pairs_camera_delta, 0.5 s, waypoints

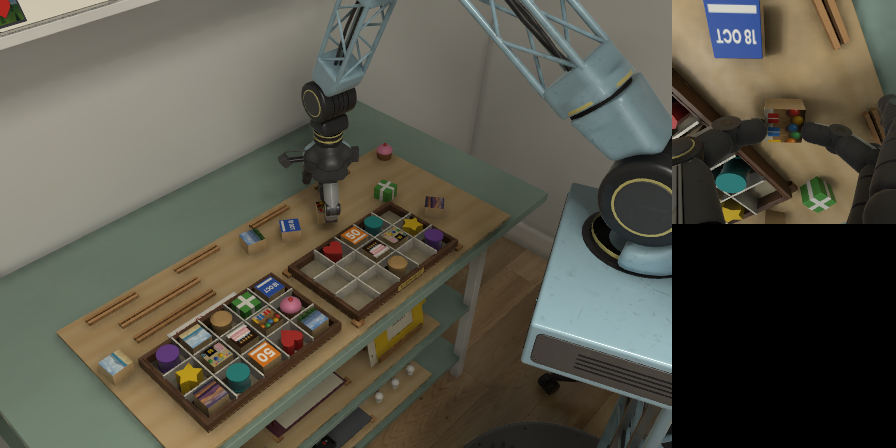R -21 -38 1539, -2 75 66, -17 -66 74, 34, tips 0 -30 158, 30 105 171, 0 28 160, -30 108 170. Base. Camera 987, 2 -78 -63

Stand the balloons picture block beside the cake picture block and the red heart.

position x=+15 y=-7 z=-60 rotation rx=+0.2 ry=-5.8 rz=-4.6 grip=-15 thumb thumb_x=+0 thumb_y=+1 thumb_z=-1 index index_x=+0 index_y=+6 index_z=-4 middle middle_x=+0 middle_y=-4 middle_z=-1 ring ring_x=+0 ring_y=+2 ring_z=-2 | base forward=+0 left=+0 turn_left=+0.0
